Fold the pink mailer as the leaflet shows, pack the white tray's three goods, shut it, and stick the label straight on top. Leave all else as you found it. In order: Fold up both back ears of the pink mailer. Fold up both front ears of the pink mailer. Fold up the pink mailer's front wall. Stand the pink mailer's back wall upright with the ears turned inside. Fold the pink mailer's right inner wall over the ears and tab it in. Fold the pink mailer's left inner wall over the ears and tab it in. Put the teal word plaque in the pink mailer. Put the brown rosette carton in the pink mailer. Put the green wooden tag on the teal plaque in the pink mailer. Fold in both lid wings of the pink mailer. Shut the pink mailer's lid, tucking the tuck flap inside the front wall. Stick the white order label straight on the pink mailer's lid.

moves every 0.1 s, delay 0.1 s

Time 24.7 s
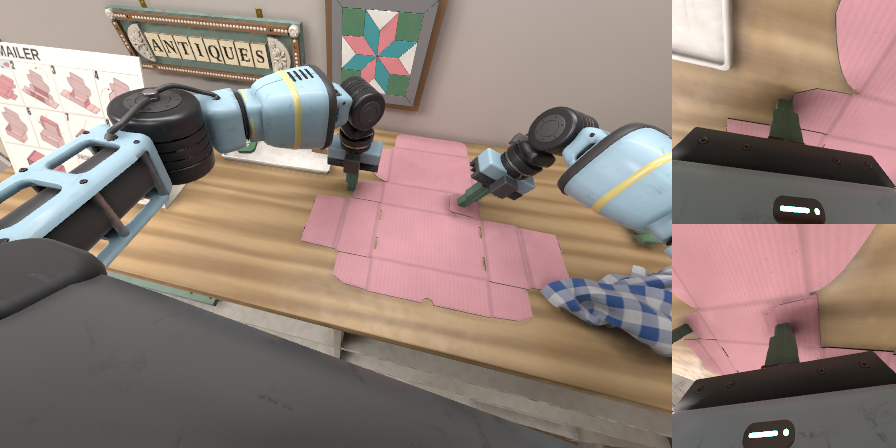C555 R571616345464593509591537480000e603558265 L509617360498600500598502478000e445551320 E518554

L508496498498501494500e495497501
L507495498497501488500
L507494498496500484500
L507493498496500482500
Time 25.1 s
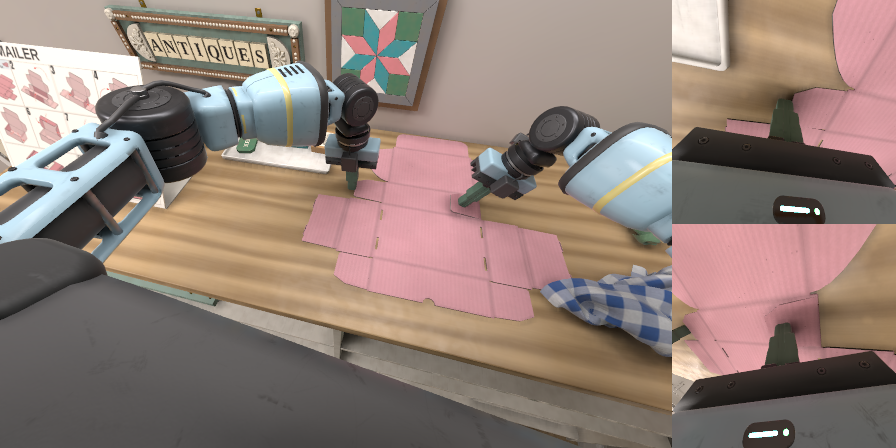C555 R571616345464593509591537480000e603557265 L509615360511599497597489478000e439551320 E518554

L509491498496500480500
L511490497496501481500
L515488496497501487500
L519487495498500493500
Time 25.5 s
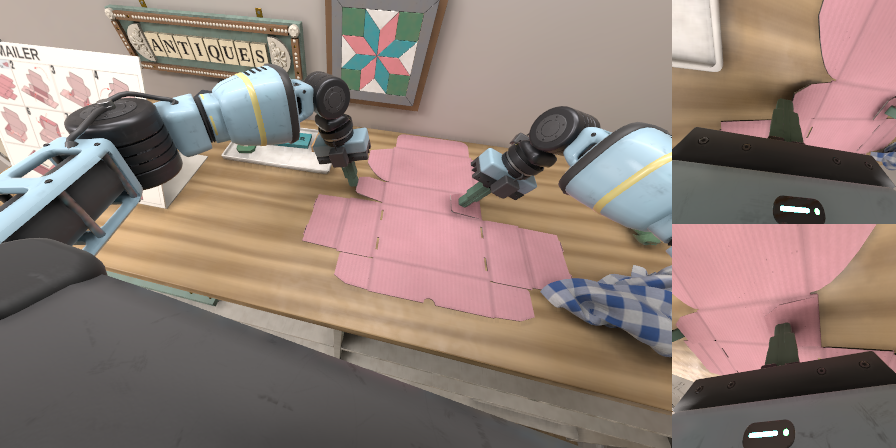C555 R572616345465593509591536480000e603557265 L511611359533594493592466479000e430555319 E518554

L526486494
L532487492499501498500
L536492490e525495500
L530492494e524493500
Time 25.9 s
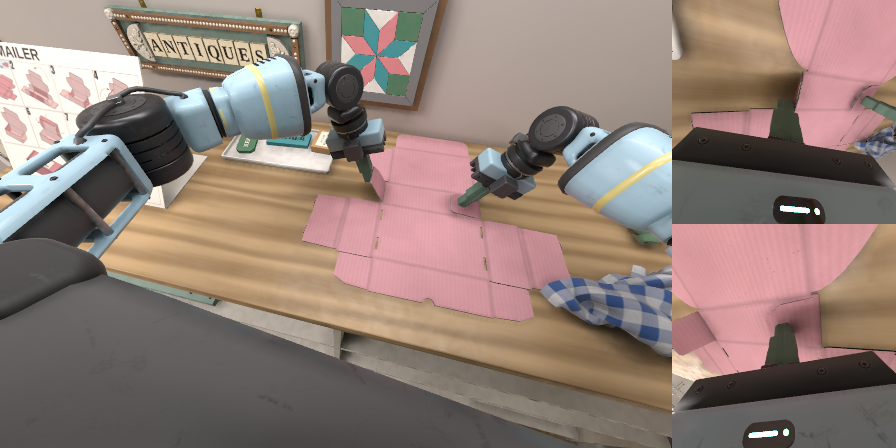C555 R571616345464593509591537480000e602557265 L522605356535593492591464479000e437552320 E518554

L529498494e524497498
L529505494e526501497
L527513494
L523518495
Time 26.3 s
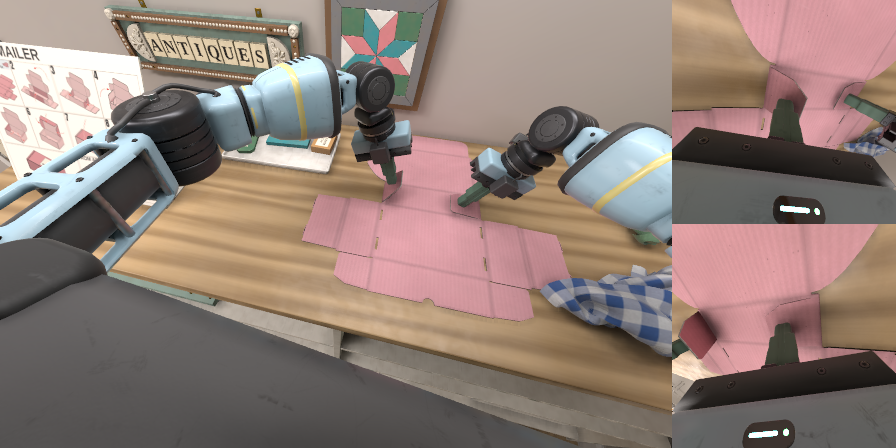C555 R571616345464593509591537480000e603557265 L534607354536593492591463479000e449553319 E518554

L516520497
L511519498
L506516499
L502510500
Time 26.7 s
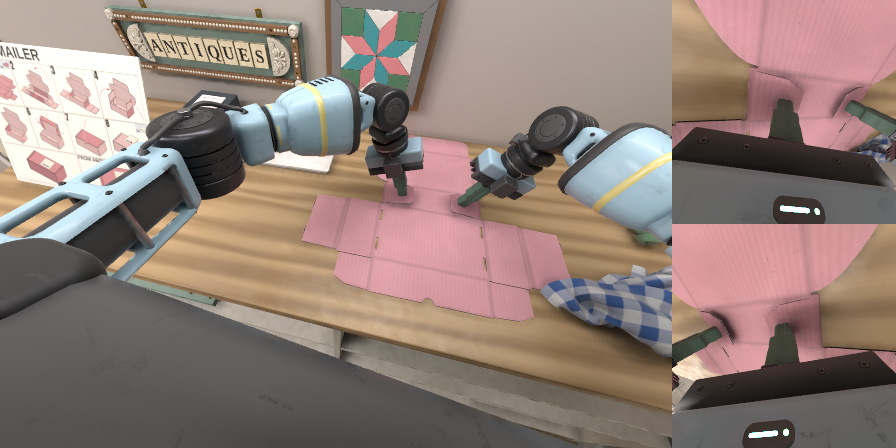C555 R571616345464593509591537480000e603557265 L539614353536593492591463479000e454556317 E518554

L501508501
hold
hold
R493505502 L494507502
R487505502 L486507503
